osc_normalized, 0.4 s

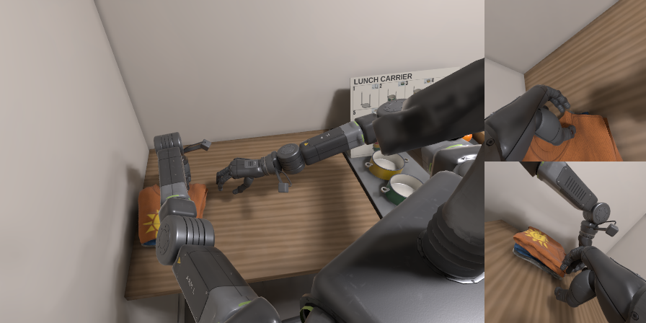R 524 -10 87, 31 42 -85, 51 68 53, 35, tips 15 22 124, 24 72 125, 6 72 125, -10 40 66, -21 39 59. L 658 77 55, -23 9 -97, -90 36 25, 35, tips 15 -22 124, 24 -72 125, 6 -72 126, -10 -40 66, -21 -39 60. Base. Camera 10 270 764, 60 -40 -69, -58 -81 -4

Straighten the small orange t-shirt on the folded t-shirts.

[0.000, -0.004, 0.000, 0.000, 0.000, 0.000, 0.26, 0.000, 0.000, 0.000, 0.000, 0.000, 0.000, 0.000, 0.000, 0.000, 0.000, 0.000, 0.000, 0.000, 0.000, 0.000, -0.003, -0.001, -0.003, 0.023, 0.053, 0.009, 0.27, 0.000, 0.000, 0.000, 0.000, 0.000, 0.000, 0.000, 0.000, 0.000, 0.000, 0.000, 0.000, 0.000, 0.000, 0.000, 0.000, 0.000, 0.000]
